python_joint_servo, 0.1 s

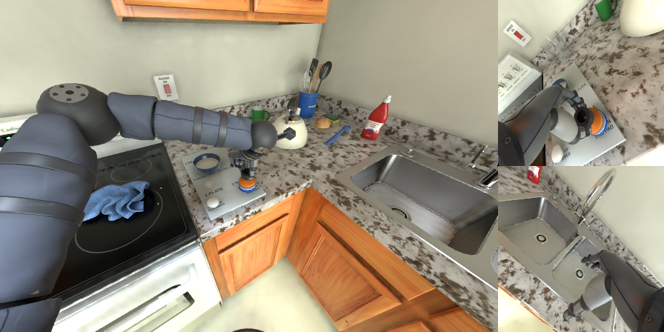R joints 99 121 -59 125 -99 98 -138, 250 -561 193, 0 1 -100, 71 -71 0, 96, tips 15 -12 123, 21 106 124, 4 106 125, -13 107 122, -28 104 102. L joints 112 14 -111 96 76 -87 113, 564 42 70, 1 0 -100, -85 -52 0, 33, tips 15 -21 124, 24 -69 125, 6 -70 125, -10 -41 57, -22 -41 52. Torso joints 645. Base. Head 4 39. Camera 132 5 447, 78 5 -63, 7 -100 0
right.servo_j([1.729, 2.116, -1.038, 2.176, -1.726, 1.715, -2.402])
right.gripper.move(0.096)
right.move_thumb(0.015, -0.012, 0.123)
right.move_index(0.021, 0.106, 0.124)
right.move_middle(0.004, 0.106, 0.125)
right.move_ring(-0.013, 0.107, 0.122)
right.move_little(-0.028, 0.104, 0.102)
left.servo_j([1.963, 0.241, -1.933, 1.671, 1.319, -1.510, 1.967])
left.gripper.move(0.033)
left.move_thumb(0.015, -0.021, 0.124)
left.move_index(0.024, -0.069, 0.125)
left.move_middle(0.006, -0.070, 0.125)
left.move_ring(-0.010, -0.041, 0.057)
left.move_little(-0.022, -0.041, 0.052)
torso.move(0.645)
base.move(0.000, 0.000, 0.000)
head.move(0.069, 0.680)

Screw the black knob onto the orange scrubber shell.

right.servo_j([1.724, 2.105, -1.039, 2.171, -1.731, 1.717, -2.397])
left.servo_j([1.945, 0.390, -1.944, 1.787, 1.203, -1.213, 1.568])
left.gripper.move(0.018)
left.move_thumb(0.020, -0.059, 0.110)
left.move_index(0.021, -0.050, 0.119)
left.move_middle(0.006, -0.052, 0.118)
left.move_little(-0.022, -0.042, 0.050)
head.move(0.067, 0.680)
